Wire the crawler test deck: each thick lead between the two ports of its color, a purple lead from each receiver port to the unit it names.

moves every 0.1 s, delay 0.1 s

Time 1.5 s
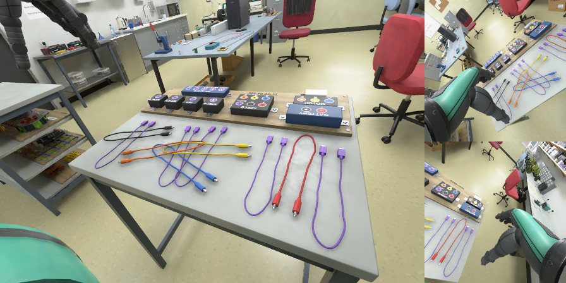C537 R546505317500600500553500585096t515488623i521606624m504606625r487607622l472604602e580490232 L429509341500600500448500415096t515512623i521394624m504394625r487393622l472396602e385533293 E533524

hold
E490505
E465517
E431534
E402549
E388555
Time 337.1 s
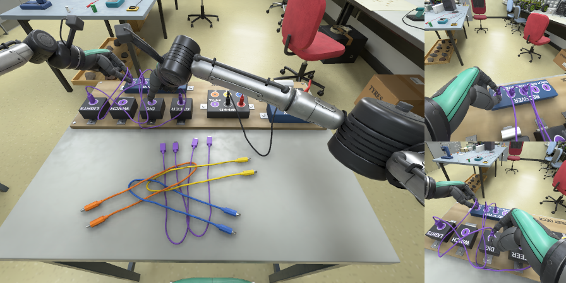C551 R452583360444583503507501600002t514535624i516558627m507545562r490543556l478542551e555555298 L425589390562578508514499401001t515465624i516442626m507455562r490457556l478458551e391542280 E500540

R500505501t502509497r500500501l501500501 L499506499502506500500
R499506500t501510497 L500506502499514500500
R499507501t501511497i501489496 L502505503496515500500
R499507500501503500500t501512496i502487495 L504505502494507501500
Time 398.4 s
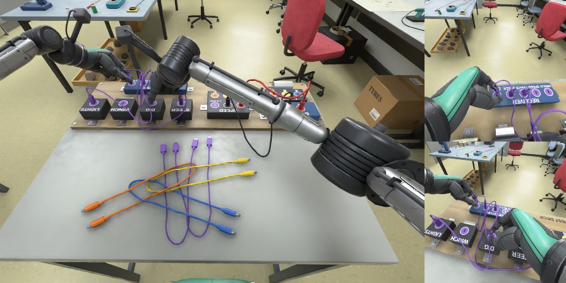C551 R451585361445584499507505600000t513535625i524556626m507545563r490543556l478541551e551562296 L426588390560580505523488404002t516466625i516441626m506455563r490457556l478458551e392548280 E500540

Rt508515495i493485493 Lt500482494i503519493
Rt511512496i492486494
Rt513514496i495484493
Rt513519494i501483493 Lt501481493
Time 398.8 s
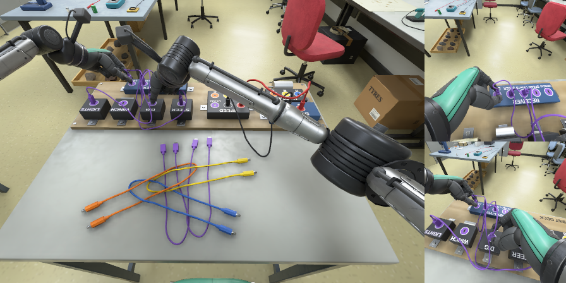C551 R451585361445584500507505600001t510535624i518556626m507545563r490543556l478541551e551562296 L426588390560580505523488404002t516465625i516442626m507455563r490457556l478458551e392548280 E500540

Rt507522492i503482493
Rt503522492i502481492
hold
Rt501520493
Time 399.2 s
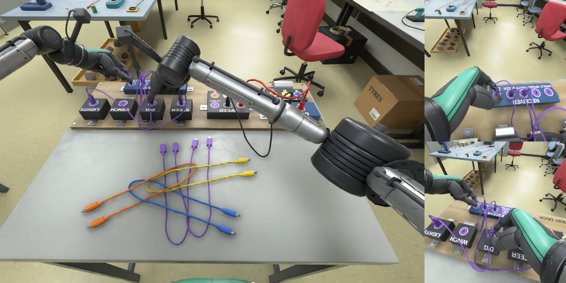C551 R452585361445584500507505600002t518534625i516558626m507545563r490543556l478541551e551562296 L426588390560580505523488404002t517465624i516441626m507455563r490457556l478458551e392548280 E500540

hold
R499498499 L500499499
R499497499 L500497500
R499496499499499501500 L500497501
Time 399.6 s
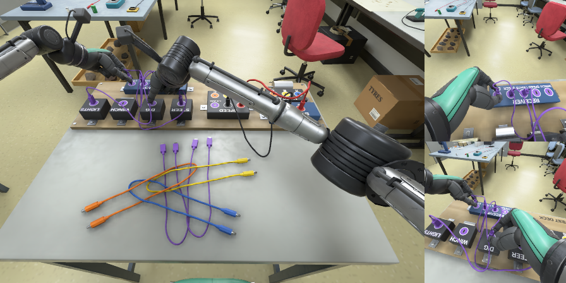C551 R452585361445584500507505600002t517535625i516558626m507545563r490543556l478541551e551562296 L426588390560580505523488404002t517465624i516441626m507455563r490457556l478458551e392548280 E500540

R500498499499499502500t501515496i503485495 L501497503499501500500t500487496i503515495
Rt500510497i502489497 L501499502t499491498i502510497
R501502499t500511497 L501501501500501500500
R500503500l500500501 L500504500m500500501
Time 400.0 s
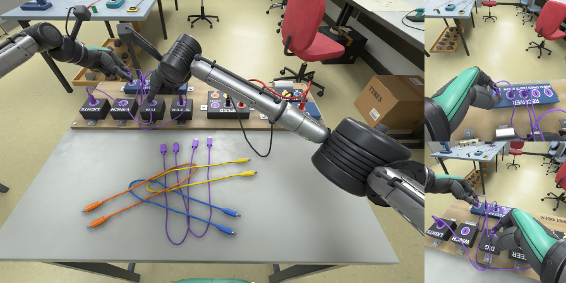C551 R451584361444583498506506600002t516534625i516558627m507545563r490543556l478541551e551562296 L426588391560580503523487403002t517466625i516441626m507455563r490457556l478458551e393548281 E500540

R500505499i501488496m500500501 L500505500i501511497
R500506500e501499501 L500506500
R499507500500501500500t501513496i502487495 L500507500500499500500t500488496i502513496
R498507499501506500500t501515495i503485495 L499507499502494501500t500486496i503514495
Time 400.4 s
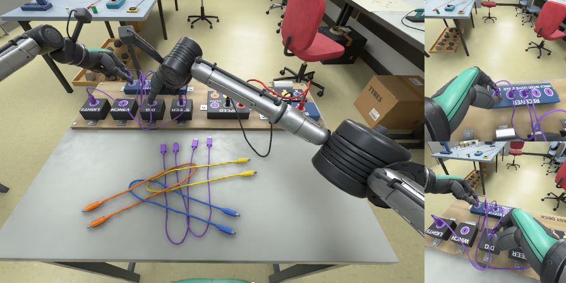C551 R451585361444583499506506600002t516534625i516558626m507545563r490543556l478541551e551562296 L426589391560580504522488403003t517466625i516441626m507455563r490457556l478458551e393548281 E500540

R497507498503509500500t501517494i503484494m500500499 L498507498504491501500t500484495i503516494
R497507499503501499500t501519494i503482494l500500499 L497506498503499500500t499483494i502517493m500500499
R498506501501490498500t501520493i503480492 L498506500500510500500t499481493i502518493
R500506504497486499500t501521493 L501506503497515501500t499480493i503519493
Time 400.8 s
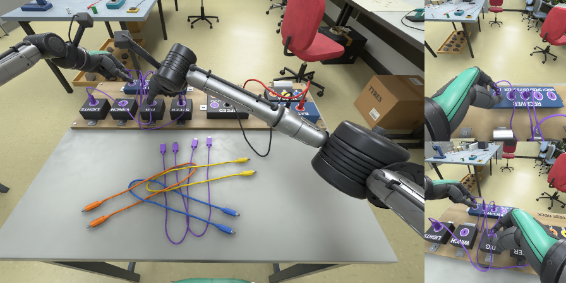C551 R451585361443582505512502599002t516534625i517558626m507545563r490543556l478541551e551563296 L426589391559580511528492404002t518466625i516442626m507455563r490457556l478458551e390549279 E500540

R502506505495489500500i500479491 L503506503495512501500
R503504503494499500500 L504505501493502500500i503520492
R503502501494508499500 L502504500493492500500
R501502499497511499500 L501504498495486501500
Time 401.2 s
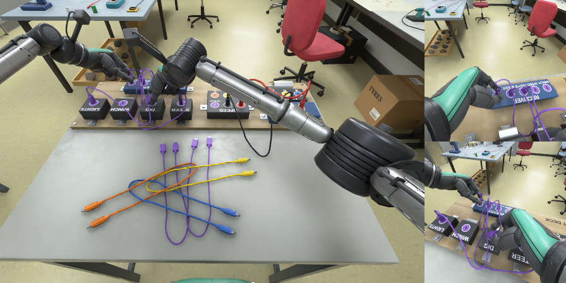C551 R451586361444582494499507600000t511537624i525555626m507545563r490543556l478541551e552562296 L427589391560580499515487402001t519465625i517442626m507455563r490457556l478458551e396549283 E500540

R499503499501508499500 L500504498498486501500
R498503499503502499500 L499504498502496501500e491497493
R499503500502498499500 L498505499504506500500e497501497
R499503501501497500500 L498505499503508500500
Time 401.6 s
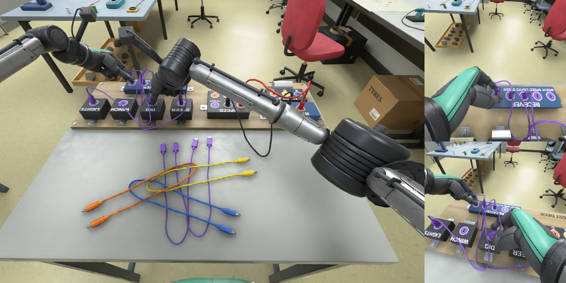C551 R451586361444583499509508599000t509538624i525555626m507545563r490543556l478541551e551562296 L427589391560580506529485406001t517465625i516441626m507455562r490457556l478458551e393547281 E500540

hold
hold
hold
L499505499499502500500
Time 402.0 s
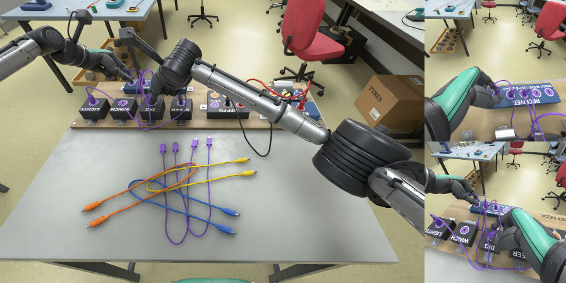C551 R451586361443582498507507600000t509538624i525555626m507545563r490543556l478541551e551562296 L427589391560580504523488403001t518465625i516441626m507455562r490457556l478458551e393548281 E500540

L499505499499504500500
L498505498499504500500
L498505498499503501500
L499506498499500501500
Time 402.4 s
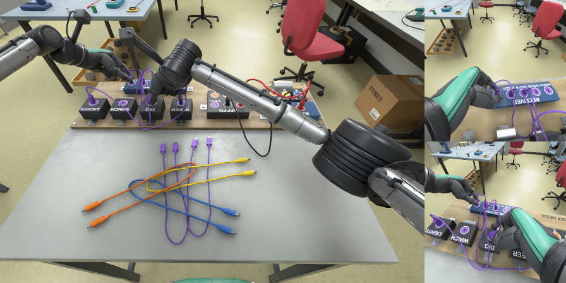C551 R451586361443582498507507600000t509538624i525555626m507545563r490543556l478541551e551562296 L426589391560580502519488403001t518465625i516441626m507455562r490457556l478458551e394548282 E500540

L500507498499498500500
L500508498499501500500
L500508499499506500500
L500509499499505501500
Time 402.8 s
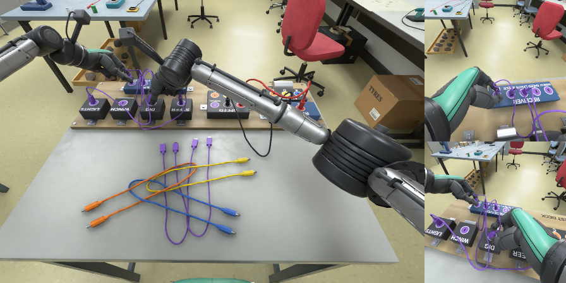C551 R451586361443582498507507600000t509538624i525555626m507545563r490543556l478541551e551562296 L426589391560580502519488403001t518464625i516441626m507455562r490457556l478458551e394548282 E500540

L500510498499500501500
hold
hold
L498509498498499500500
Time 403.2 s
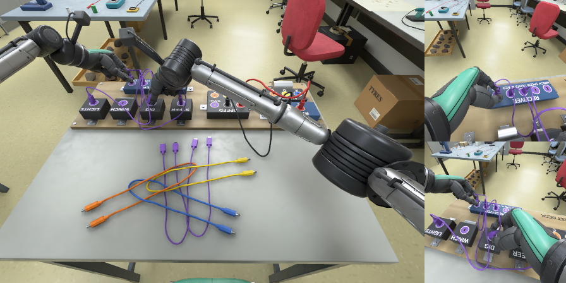C551 R451586361443582498507506600000t509538624i525555626m507545563r490543556l478541551e551563296 L426589391560580501517489402001t518464625i516441626m507455562r490457556l478458551e394548282 E500540

hold
hold
hold
L498509499498499501500
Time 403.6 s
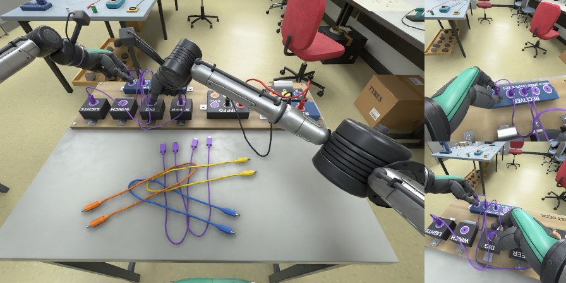C551 R451586361443582498507507600000t509538624i525555626m507545563r490543556l478541551e551563296 L426589391561579502518489402001t518464625i516441626m507455562r490457556l478458551e394548282 E500540

L498509499498498501500
L497509499499498501500
L497509499499498501500
L498510499
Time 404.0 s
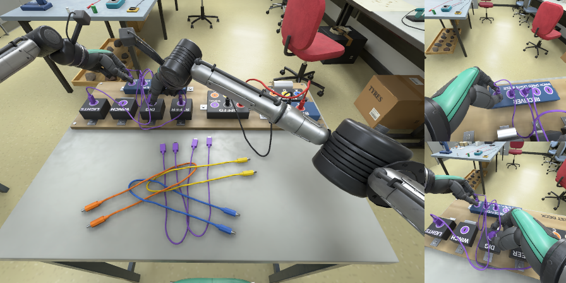C551 R451586361443582498507506600000t509538624i525555626m507545563r490543556l478541551e551563296 L426589391561579503520488403001t518464625i516441626m507455562r490457556l478458551e394548282 E500540

hold
L499512499
hold
L498513499
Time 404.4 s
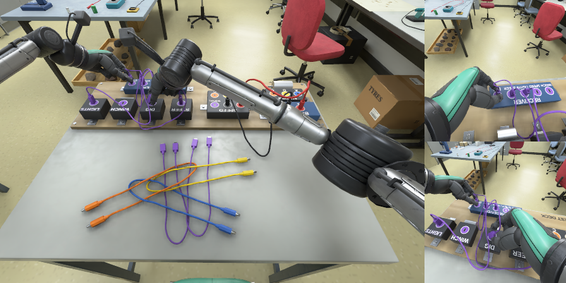C551 R451586361443582498507506600000t509538624i525555626m507545563r490543556l478541551e551563296 L426590391561579504521489403001t519464625i516441626m507455562r490457556l478458551e394548282 E500540

L498513499
hold
L499513498
hold
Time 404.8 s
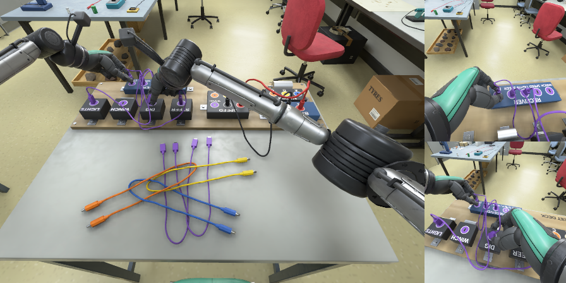C551 R451586361443582499507506600000t509538624i525555626m507545563r490543556l478541551e551563296 L426590391561579504521489403001t519464625i516441626m507455562r490457556l478458551e394549282 E500540

Lt496482493
Lt498482493
hold
hold
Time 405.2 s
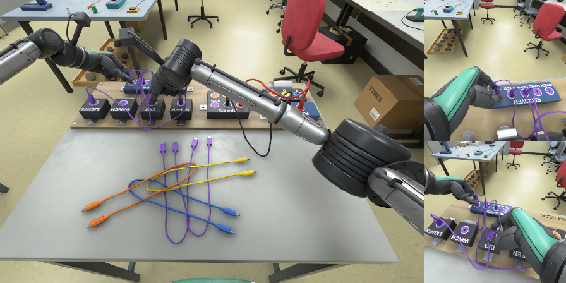C551 R451586361443582498507506600000t509538624i525555626m507545563r490543556l478541551e551563296 L426590391561579504521489403001t519464624i516441626m507455562r490457556l478458551e393549282 E500540

L498513498501500501500
L498513497504500501500
L498513497506500501500
L498514497505500502500
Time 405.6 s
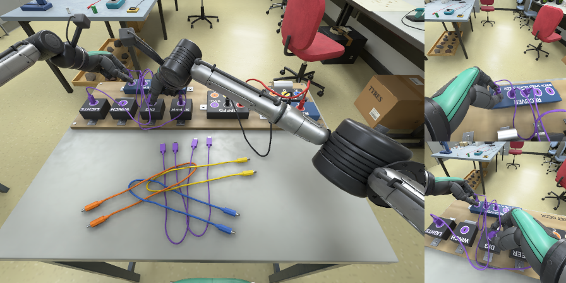C551 R451586361443582498507506600000t509538624i525555626m507545563r490543556l478541551e551563296 L426590391561579507521492402001t520464624i516441626m507455562r490457556l478458551e392549280 E500540

L498515497503500502500
L498515498500500501500
L498516498
hold
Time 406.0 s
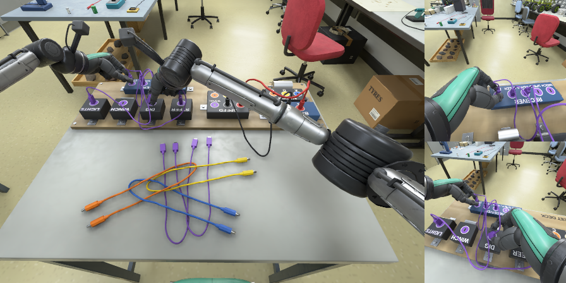C551 R451586361443582498507506600000t509538624i525555626m507545563r490543556l478541551e551563296 L426590391560579512521499402000t521463624i516440626m507455562r490457556l478458551e390551278 E500540

L498516498
hold
hold
hold
L499511499t497492498i501511497
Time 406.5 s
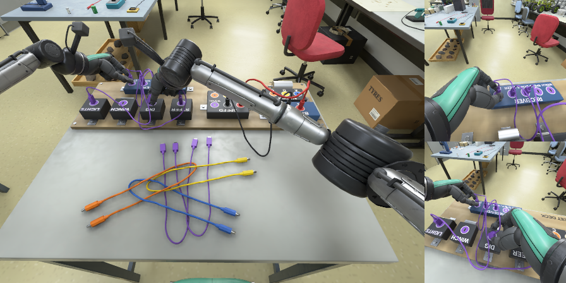C551 R451586361443582499507506600000t509538624i525555626m507545563r490543556l478541551e551563296 L426591391561578512520499402000t521463624i516440626m507455562r490457556l478458551e390551278 E500540

L500507499t499500500i500501500
L500504500t500501500i500499500
L500502500t500502500i500499500
L501501500t500502500i500498500
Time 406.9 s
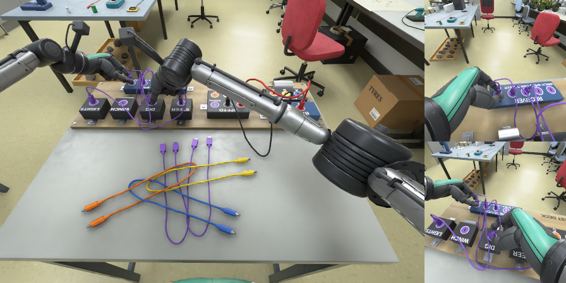C551 R451586361443582498507506600000t509538624i525555626m507545563r490543556l478541551e551562296 L426591390560579511520498402002t522464624i516438627m507455562r490457556l478458551e390551277 E500540

L501501500499500502500t500502500i500497500
L502498501499502508500t500503500i499496499
L503495502499504514500t500501500i499496499
L504493502498505518500m500500501
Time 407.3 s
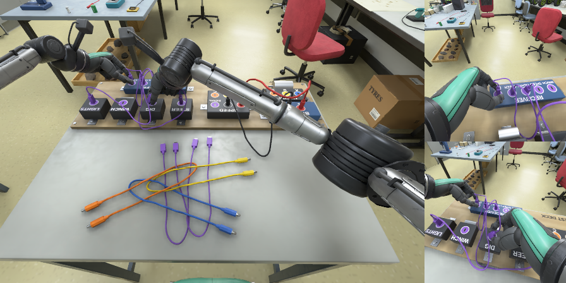C551 R451586361443582498507507600000t509538624i525555626m507545563r490543556l478541551e552562296 L426590390555583509519498402007t522467624i516435626m507455562r490457556l478458551e391550278 E500540

L504493502498506519500t497501500i499500500m500500502r500500503l500500503
L504492502498506520500t495502500i500502500m500502507r500501504l501502505e509483511
L504493502498506520500m500501505r500502507l500501503
L505493502498505519500t496502500m500501507r500501504l501502504
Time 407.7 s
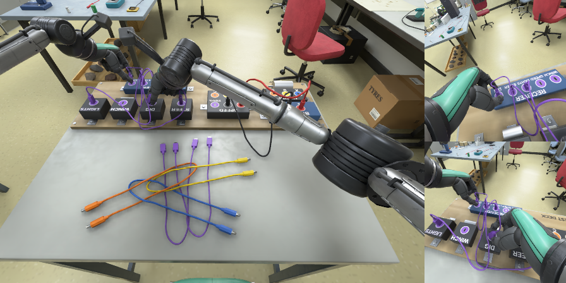C551 R451586360443582498507507600000t509538624i525555626m507545563r490543556l478541551e551562296 L427588391532595503511499401008t518468624i515434626m507457567r490458560l479459555e394544282 E500540

L505494502498505519500i500502499m500500505r500500503l500501504
L504493502499506519500m500500505r500500502l501502503
L504494502499506518500r500500502l500500502
L503496501499503512500
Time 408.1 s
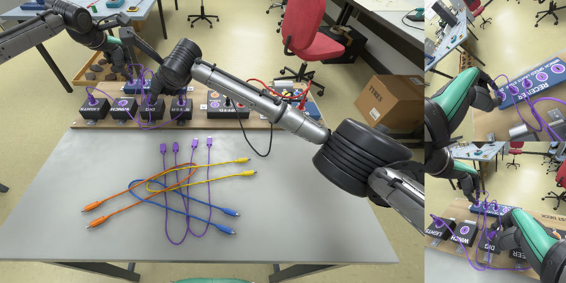C551 R451586360443582498507507600000t509538624i525555626m507545563r490543556l478541551e551562296 L428585391506600499503499400008t515470624i515436625m507457573r490459564l479461559e398539286 E500540

Lr500501501
Lr500501501
hold
hold
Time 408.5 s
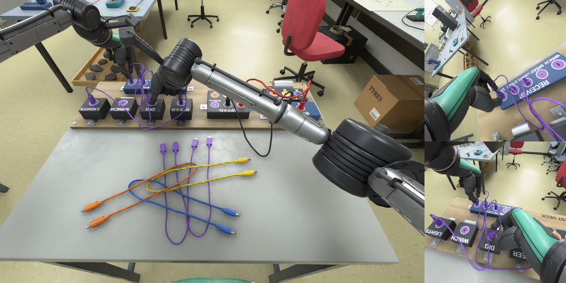C551 R451586360443582498507507600000t509538624i525555626m507545563r490543556l478541551e551562296 L428585391499600498502498400008t515470624i515436625m507457574r490460565l479461559e400538288 E500540

hold
L500501501
hold
L500502501
hold
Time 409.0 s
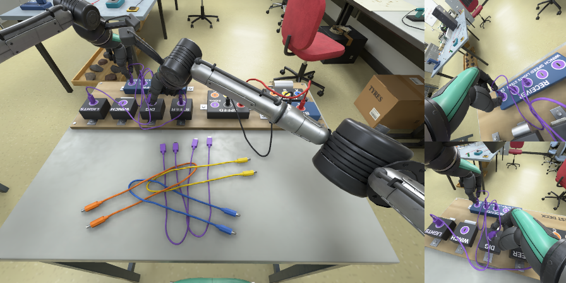C551 R451586360443582498507507600000t509538624i525555626m507545563r490543556l478541551e551562296 L428585391499600498502498400008t515470624i515436625m507457574r490460566l479461559e400538288 E500540

hold
hold
L499497500t500499500i500501500
L499494501t500496500i500503500
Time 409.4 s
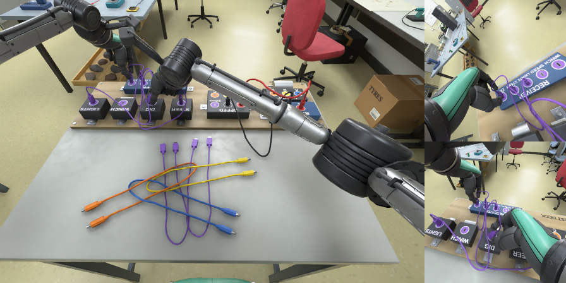C551 R451586360443582498507507600000t509538624i525555626m507545563r490543556l478541551e551562296 L428585391499600498502498400008t515470624i515436625m507457574r490460566l479461559e400538288 E500540

hold
Li501504500
L500502500t500497500i501504500
L500504500
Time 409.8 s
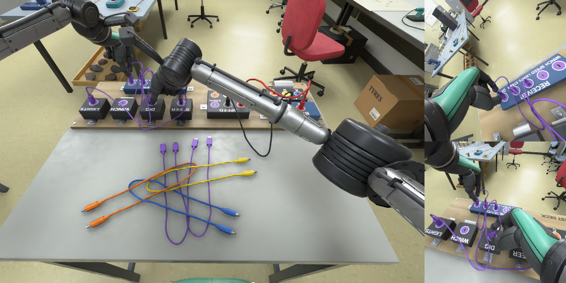C551 R451586361443582498507507600000t509538624i525555626m507545563r490543556l478541551e551562296 L428583392499600498502498400002t515466624i516440625m507457574r490460566l479461559e401538288 E500540

L500506500t500499500i500502500
L499506500t500496499i500504499
L499504500t499500500i500501500
Lt500497499i500503499
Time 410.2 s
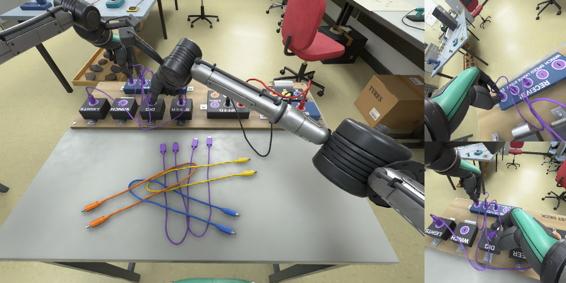C551 R451586361443582498507507600000t509538624i525555626m507545563r490543556l478541551e551562296 L428585392499600499502499400000t515463624i516443625m507457574r490460566l479461559e400538288 E500540

Lt500495498i501506498m500500498r500500499l500500499
Lm500500497r500500497l500500498
Ll500500497
Lt501494499i501506498m500500497r500500497
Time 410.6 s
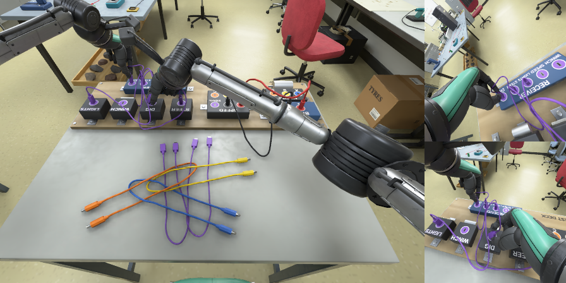C551 R451586361443582498507507600000t509538624i525555626m507545563r490543556l478541551e551562296 L428585392499600499502499400000t515463623i516444625m507457572r490460564l478461558e400538288 E500540

Lt501493499i501507498r500499498l501499498
Lt500492498i501508497m500500497r500499498l501499498
L499503499t501490497i502509497r500499498
L498503499t501489496i502511496m500499498l500500498
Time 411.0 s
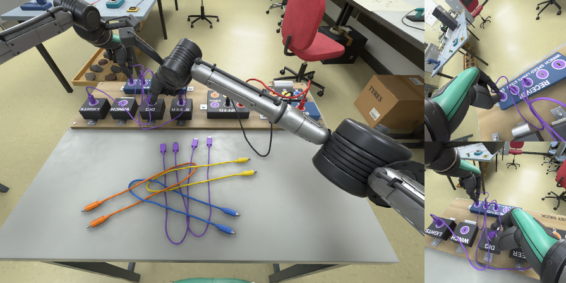C551 R451586361443582498507507600000t509538624i525555626m507545563r490543556l478541551e551562296 L428585392499600499502499400000t515462624i516445625m507457569r490459561l479460555e400538288 E500540

L497504498t501488496i502512496m500499498r499499498
L497504498t501487495i502513495m500499498l500500498
Lt501486495i502514495m500500498r500499498l500499499
Lt501485495i502515494m500500498l500499499
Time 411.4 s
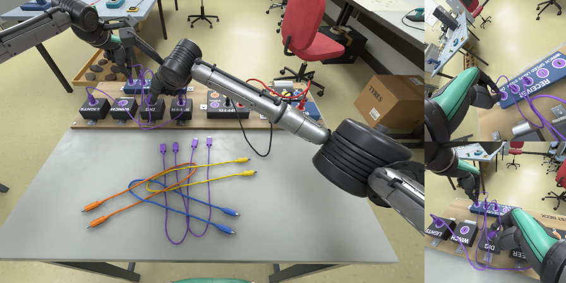C551 R451586361443582498507507600000t509538624i525555626m507545563r490543556l478541551e551562296 L427585391499600499502499400000t515461623i517445625m507455566r490458559l478460553e399538288 E500540

L499506500t502484494i503516493r500500498l500499499
L499507500t502483494i503517493m500500498r500500498
L499508500
L500509499
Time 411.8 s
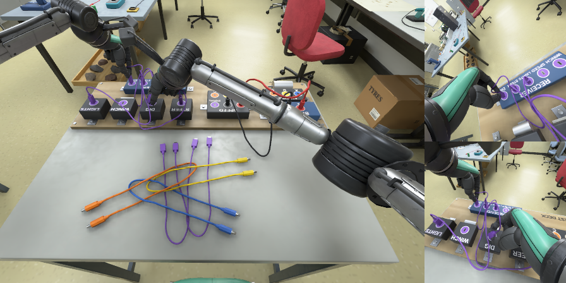C551 R451586361443582498507506600000t509538624i525555626m507545563r490543556l478541551e551563296 L427585391499600499502499400000t515461623i516445625m507455564r490458557l478458552e399538288 E500540

hold
hold
hold
L499511500
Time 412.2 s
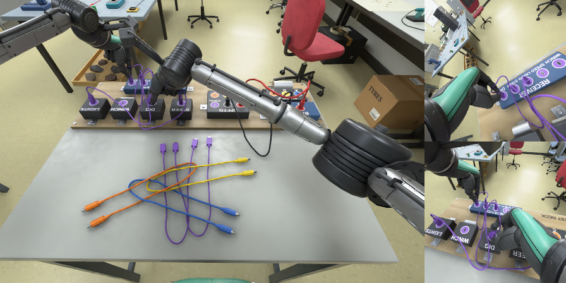C551 R451586361443582498507506600000t509538624i525555626m507545563r490543556l478541551e551563296 L427585391499600499502500400000t515461624i516445625m507456564r490458556l478458552e399539288 E500540

L498513499
L499514499
L499513499
L499515499
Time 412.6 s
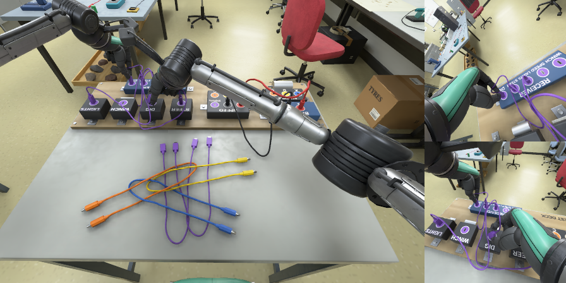C551 R451586361443582498507506600000t509538624i525555626m507545563r490543556l478541551e551563296 L427586391499600500502500400000t515461624i516446625m507456563r490458556l478458552e399539288 E500540

L499517498
hold
hold
hold
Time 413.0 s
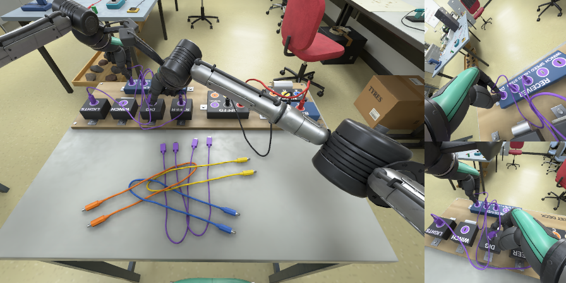C551 R451586361443582499507506600000t509538624i525555626m507545563r490543556l478541551e551563296 L427586391499600501502501400000t515461624i516446624m507456563r490458556l478458552e399539288 E500540

L499511500t502485494i503514494
L499506500t501495498i501504498m499501504r500501504l500500501
L500503501t500507500i499492500m499501505r500502508l501502505
L501499501t499512501i497488501m500501509l501502507
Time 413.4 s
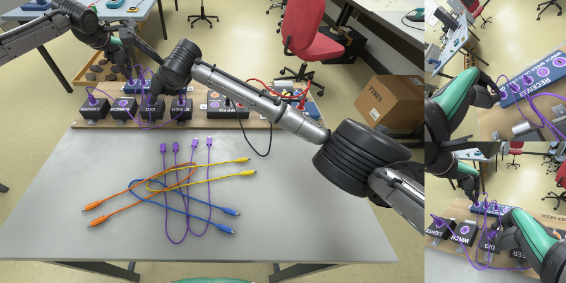C551 R451586361443582498507506600000t509538624i525555626m507545563r490543556l478541551e551563296 L427586391499600499502499400000t516461624i517446624m506456566r490458558l478459552e399539287 E500540

L500492501t499513501i497486502m500500506e502492502
L499483500t500508501m500500505r500500502l500501503
L496474497t500502500i500498500r500500502
L491470494500501498500
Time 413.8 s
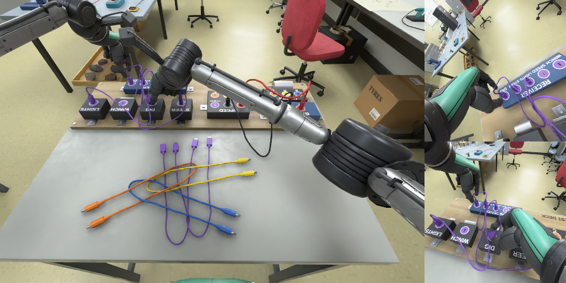C551 R451586361443582498507507600000t509538624i525555626m507545563r490543556l478541551e551562296 L427582391499600498502498400014t515474625i515433626m506457573r490460565l479461559e399537287 E500540

L480470489500501492500
L471476484499500485500
L466482480499500481500
L466487480499500480500
